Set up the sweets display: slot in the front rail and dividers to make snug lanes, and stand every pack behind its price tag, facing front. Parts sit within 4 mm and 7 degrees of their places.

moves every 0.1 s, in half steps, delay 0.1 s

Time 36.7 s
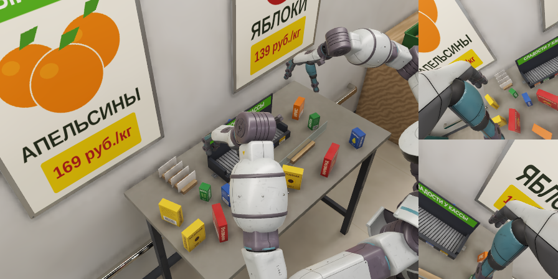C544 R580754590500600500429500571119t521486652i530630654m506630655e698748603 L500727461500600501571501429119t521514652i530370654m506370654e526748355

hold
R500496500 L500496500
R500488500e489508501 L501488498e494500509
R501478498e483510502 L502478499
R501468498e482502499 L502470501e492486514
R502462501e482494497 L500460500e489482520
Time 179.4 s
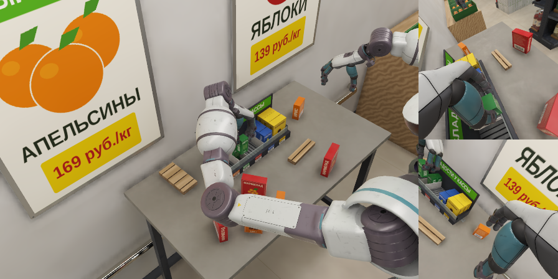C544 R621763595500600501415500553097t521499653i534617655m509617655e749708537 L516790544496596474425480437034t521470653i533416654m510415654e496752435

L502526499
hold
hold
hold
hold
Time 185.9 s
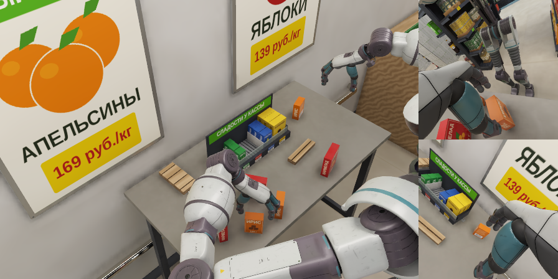C544 R621763595500600500415500553097t521499653i534617655m509617655e749708537 L523801463501600501401501516086t521495653i534389655m509389655e476739364

L501500498e488454507
Le490454508
Le489454510
Le491454510
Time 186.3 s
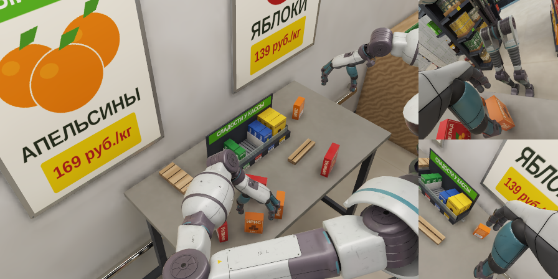C544 R621764595500600500415500553097t521499653i534617655m509617655e749708537 L523802463501600501401501516086t521495653i534389655m509389655e473730365

hold
hold
hold
hold
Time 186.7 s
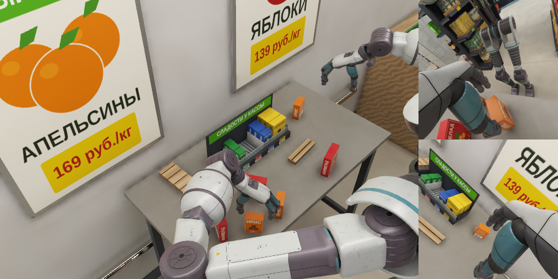C544 R621763595500600501415500553097t521499653i534617655m509617655e749708537 L523801463501600501401501516086t521495653i534389655m509389655e472724366

hold
L498512501498496499500t500497500i500502500m500503500e499498502
L495524503498492499500t500493500i500506500m500507500
L495532503498492499500t500490500i500509500m500510500
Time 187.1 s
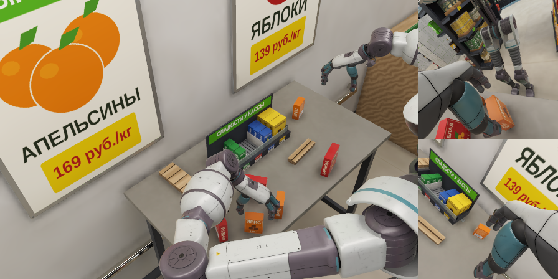C544 R621763595500600501415500553097t521499653i534617655m509617655e749708537 L522803464501600500401501515084t521494653i534390655m509390655e472724366

L498530501t500489500i500510500m500511500
L498522501t500490500i500511500m500511500
L500512500t500503500i500511500m500506500
Lt500500499i500500499m500502499
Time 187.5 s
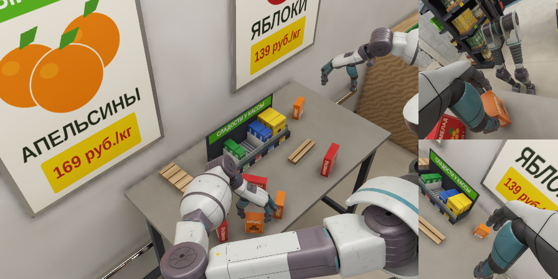C544 R621763595500600501415500553097t521499653i534617655m509617655e749708537 L522808464502600500401502512064t521485653i534401655m510401655e472726367

Lt501492500i500500499m499502499
Lt501483499i499500500m499503499
Lt501484499i499504500m500505499
Lt501484499i499507500m500508499
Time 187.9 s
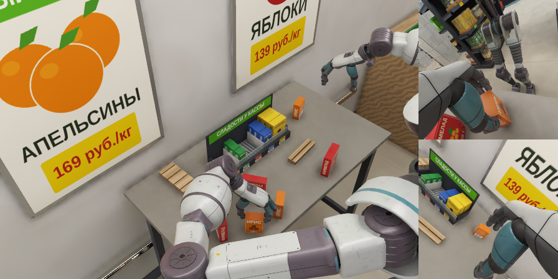C544 R621763595500600500415500553097t521499653i534617655m509617655e749708537 L522808464501600500401501512064t522485653i533400655m509401655e472726367

L500492500
L500474500t500486499
L499442504500498500500e498474493
L497406512500496500500e495460495
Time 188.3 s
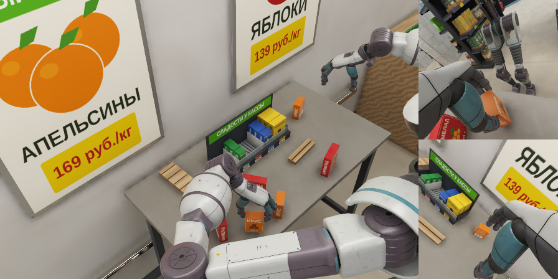C544 R621763595500600500415500553097t521499653i534617655m509617655e749708537 L522805464501600500401501512063t522485653i533401655m509401655e472726366

L494384531500488500500e494454507
L489384559500478500500e493462525
L482402594500466500500e492468546
L477434622500456500500e496478565
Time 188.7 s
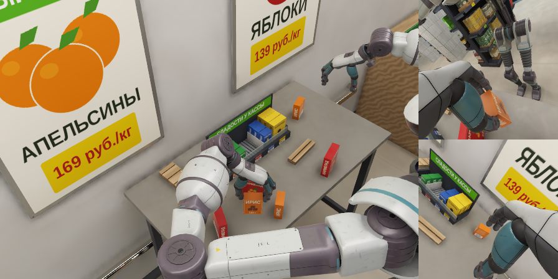C544 R621763594500600501415500553097t521499653i534617655m509617655e749708537 L520780475501600501400501497063t522485653i533401655m509401655e471716370

L472466638498448499500e497488576
L471486643500446500500e501494583
L471502643502444501500e504500582
L470510645504444501500e508500581
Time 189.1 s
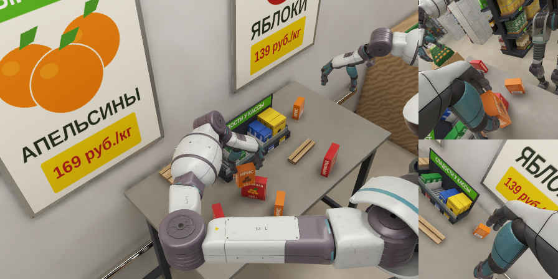C544 R621764595500600500415500553097t521499653i534617655m509617655e749708537 L515776499502600499406501467063t522485653i533401655m509401655e471714383

L473528636504448501500e510506579
L478552618502456501500e512516571
L484564585503468503500e511524552
L490560545503482503500e508524525
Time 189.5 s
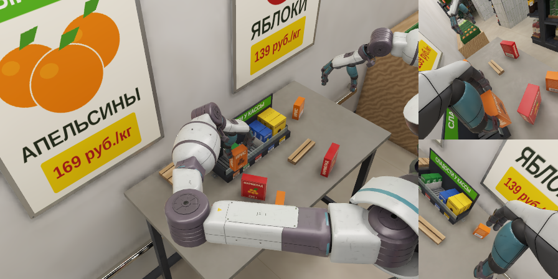C544 R621763595500600500415500553097t521499653i534617655m509617655e749708537 L510782525502600499422501437063t522485653i533401655m509401655e473716400

L496542514e503518505
Lt499485498i500507499
hold
L501500498
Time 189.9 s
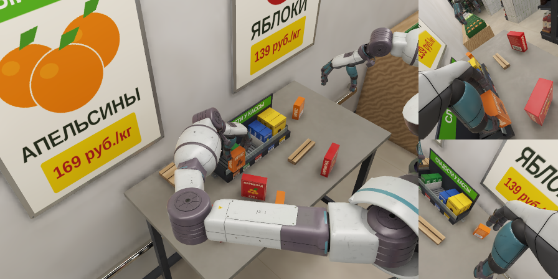C544 R621763594500600501415500553097t521499653i534617655m509617655e749708537 L509789529501600501425501433063t521485653i533401655m509401655e474719403

hold
hold
hold
L484504514505498497500
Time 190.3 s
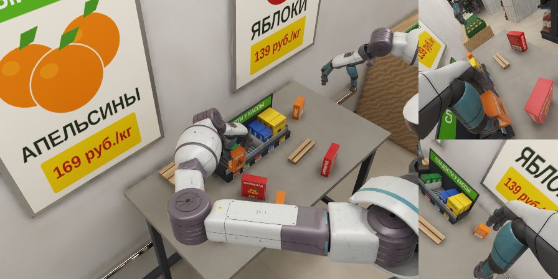C544 R621763595500600500415500553097t521499653i534617655m509617655e749708537 L509789529501600501425501434063t520485653i534402654m509401655e474719403

L467510531507496496500
L447510552508496494500
L437506566506498493500e516520550
L439506561508500494500e516518550
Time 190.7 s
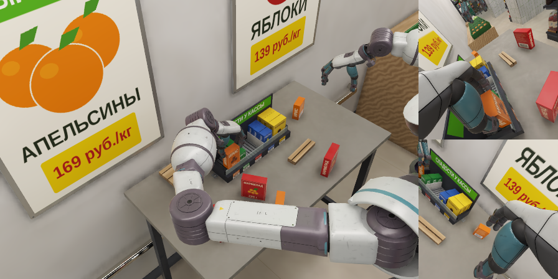C544 R621763594500600501415500553097t521499653i534617655m509617655e749708537 L502791536505600505427507432063t520485653i534402654m509401655e475723406

L454512544508500494500t502485499
L473512518
L485508502
L500508500497500505500
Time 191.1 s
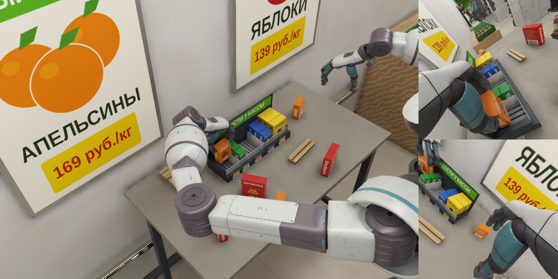C544 R621763595500600500415500553097t521499653i534617655m509617655e749708537 L493793543509599509427512433063t521485653i534402654m509401655e478727413

L509516506494500509500
L512532509493500511500
L508546508494498507500
L503544503497498503500
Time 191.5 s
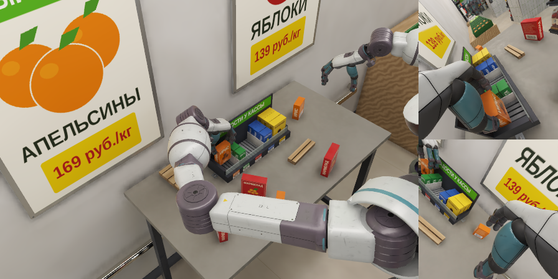C544 R621763595500600500415500553097t521499653i534617655m509617655e749708537 L494798544503600505427506432063t521485653i534402654m509401655e478727416

L502530501499500502500
L500512500
hold
hold
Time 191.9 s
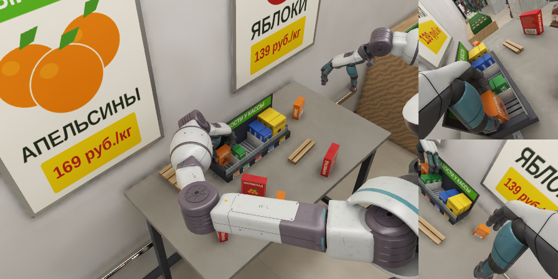C544 R621763594500600501415500553097t521499653i534617655m509617655e749708537 L494803545502600504427505432063t521485653i534402654m509401655e479730418

L500502500
hold
Lt500492500i500503500m500504499
Lt499500500i500501500m500501500
Lt500501500i500499500m500499500
hold
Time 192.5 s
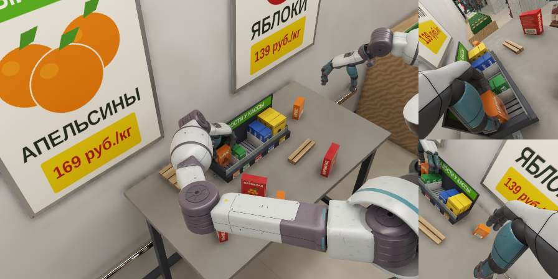C544 R621763595500600500415500553097t521499653i534617655m509617655e749708537 L495803545502600504427504432065t521486653i534401655m509401655e480730418

L500500500t500501500i500499500m500499500
Li500499500m500499500e500492500
L501490498t500505500i500494500m500495500
L502474499t500507500i500491500m500490500
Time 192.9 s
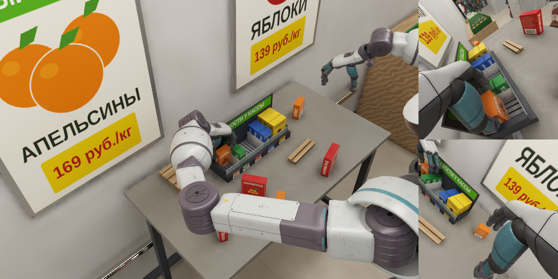C544 R621763595500600500415500553097t521499653i534617655m509617655e749708537 L495803545502600504427505432067t521487653i534400655m509399655e479730418

L517458482500494500500t500508500i500490500m500490500
L541444455498486499500i500494500e472456439
L563448423498480499500e465446410
L581464403498476499500t501500500e467448396
